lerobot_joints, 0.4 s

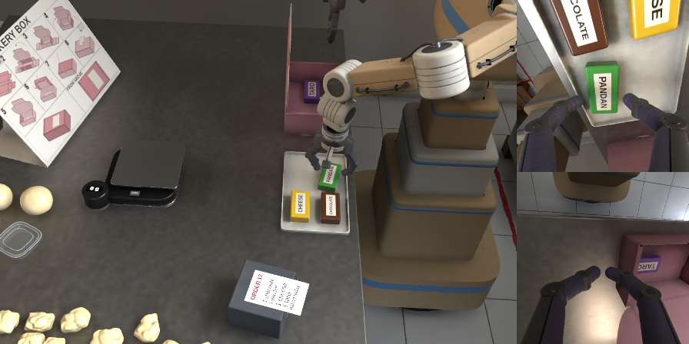R joints 95 22 -100 102 -66 -1 80, 392 -103 111, 7 24 -97, -1 97 24, 5, tips 0 -11 146, 0 11 146. L joints 99 49 -125 86 -57 17 -64, 398 372 47, -5 -18 -98, 98 -22 -1, 52, tips 0 35 146, 0 -34 146. Torso joints 495. Base. Camera 538 1418 1114, 3 -69 -72, -100 -5 2
{"right_j1.pos": 94.5, "right_j2.pos": 22.4, "right_j3.pos": -99.8, "right_j4.pos": 102.4, "right_j5.pos": -66.5, "right_j6.pos": -0.5, "right_j7.pos": 79.6, "right_grip.pos": 4, "right_thumb_x.pos": 0.0, "right_thumb_y.pos": -11.2, "right_thumb_z.pos": 146.0, "right_index_x.pos": 0.0, "right_index_y.pos": 10.7, "right_index_z.pos": 146.5, "left_j1.pos": 99.2, "left_j2.pos": 49.0, "left_j3.pos": -125.1, "left_j4.pos": 86.4, "left_j5.pos": -56.6, "left_j6.pos": 16.7, "left_j7.pos": -64.0, "left_grip.pos": 41, "left_thumb_x.pos": 0.0, "left_thumb_y.pos": 34.5, "left_thumb_z.pos": 146.1, "left_index_x.pos": 0.0, "left_index_y.pos": -33.7, "left_index_z.pos": 146.5, "t1.pos": 495.4, "forward.pos": 0.0, "left.pos": 0.0, "turn_left.pos": 0.0}

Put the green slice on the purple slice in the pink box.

{"right_j1.pos": 94.5, "right_j2.pos": 22.4, "right_j3.pos": -99.8, "right_j4.pos": 102.5, "right_j5.pos": -66.5, "right_j6.pos": -0.5, "right_j7.pos": 79.7, "right_grip.pos": 4, "right_thumb_x.pos": 0.0, "right_thumb_y.pos": -11.2, "right_thumb_z.pos": 145.9, "right_index_x.pos": 0.0, "right_index_y.pos": 10.5, "right_index_z.pos": 146.6, "left_j1.pos": 95.8, "left_j2.pos": 48.2, "left_j3.pos": -125.2, "left_j4.pos": 84.4, "left_j5.pos": -54.0, "left_j6.pos": 15.7, "left_j7.pos": -64.8, "left_grip.pos": 41, "left_thumb_x.pos": 0.0, "left_thumb_y.pos": 34.7, "left_thumb_z.pos": 146.1, "left_index_x.pos": 0.0, "left_index_y.pos": -33.2, "left_index_z.pos": 146.5, "t1.pos": 495.4, "forward.pos": 0.0, "left.pos": 0.1, "turn_left.pos": 0.0}
